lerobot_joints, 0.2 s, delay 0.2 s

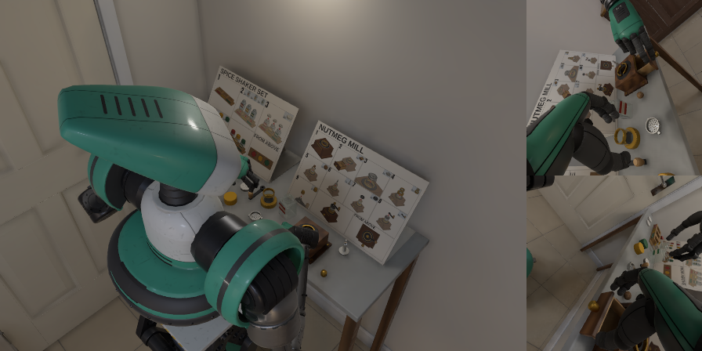R joints -5 18 -31 120 33 -73 -63, 315 -7 946, 32 -3 -95, -5 100 -5, 69, tips 15 5 125, 24 89 126, 6 88 126, -10 41 66, -21 39 60. L joints -16 35 9 126 65 -71 -61, 368 232 1026, 31 2 -95, -33 94 -9, 54, tips 15 -12 124, 24 -81 125, 6 -82 125, -10 -40 66, -21 -39 60. Torso joints 437. Base. Camera -301 -533 2051, 51 51 -70, 70 -71 -1
{"right_j1.pos": -5.0, "right_j2.pos": 17.7, "right_j3.pos": -31.3, "right_j4.pos": 120.1, "right_j5.pos": 32.6, "right_j6.pos": -72.8, "right_j7.pos": -62.6, "right_grip.pos": 71, "right_thumb_x.pos": 15.3, "right_thumb_y.pos": 5.0, "right_thumb_z.pos": 124.8, "right_index_x.pos": 24.0, "right_index_y.pos": 89.1, "right_index_z.pos": 125.9, "right_middle_x.pos": 6.4, "right_middle_y.pos": 88.2, "right_middle_z.pos": 125.6, "right_ring_x.pos": -9.8, "right_ring_y.pos": 40.5, "right_ring_z.pos": 66.2, "right_little_x.pos": -21.2, "right_little_y.pos": 38.7, "right_little_z.pos": 59.8, "left_j1.pos": -16.3, "left_j2.pos": 35.5, "left_j3.pos": 9.0, "left_j4.pos": 126.2, "left_j5.pos": 65.0, "left_j6.pos": -70.8, "left_j7.pos": -61.4, "left_grip.pos": 56, "left_thumb_x.pos": 15.1, "left_thumb_y.pos": -12.1, "left_thumb_z.pos": 124.3, "left_index_x.pos": 23.6, "left_index_y.pos": -80.9, "left_index_z.pos": 125.4, "left_middle_x.pos": 5.8, "left_middle_y.pos": -81.7, "left_middle_z.pos": 125.3, "left_ring_x.pos": -10.1, "left_ring_y.pos": -40.1, "left_ring_z.pos": 66.3, "left_little_x.pos": -21.4, "left_little_y.pos": -39.0, "left_little_z.pos": 59.5, "t1.pos": 436.6, "forward.pos": 0.0, "left.pos": 0.0, "turn_left.pos": 0.0}

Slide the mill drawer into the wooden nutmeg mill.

{"right_j1.pos": -5.3, "right_j2.pos": 18.5, "right_j3.pos": -32.4, "right_j4.pos": 116.0, "right_j5.pos": 34.3, "right_j6.pos": -69.9, "right_j7.pos": -68.5, "right_grip.pos": 61, "right_thumb_x.pos": 15.3, "right_thumb_y.pos": 9.3, "right_thumb_z.pos": 124.8, "right_index_x.pos": 24.0, "right_index_y.pos": 82.3, "right_index_z.pos": 125.9, "right_middle_x.pos": 6.4, "right_middle_y.pos": 82.8, "right_middle_z.pos": 125.7, "right_ring_x.pos": -9.8, "right_ring_y.pos": 40.6, "right_ring_z.pos": 66.4, "right_little_x.pos": -21.0, "right_little_y.pos": 38.7, "right_little_z.pos": 60.0, "left_j1.pos": -16.2, "left_j2.pos": 35.5, "left_j3.pos": 8.9, "left_j4.pos": 126.1, "left_j5.pos": 65.0, "left_j6.pos": -70.9, "left_j7.pos": -61.4, "left_grip.pos": 57, "left_thumb_x.pos": 15.2, "left_thumb_y.pos": -11.5, "left_thumb_z.pos": 124.3, "left_index_x.pos": 23.8, "left_index_y.pos": -80.6, "left_index_z.pos": 125.6, "left_middle_x.pos": 5.8, "left_middle_y.pos": -81.9, "left_middle_z.pos": 125.3, "left_ring_x.pos": -10.2, "left_ring_y.pos": -40.2, "left_ring_z.pos": 65.5, "left_little_x.pos": -20.6, "left_little_y.pos": -39.0, "left_little_z.pos": 59.6, "t1.pos": 436.4, "forward.pos": 0.0, "left.pos": 0.1, "turn_left.pos": 0.0}
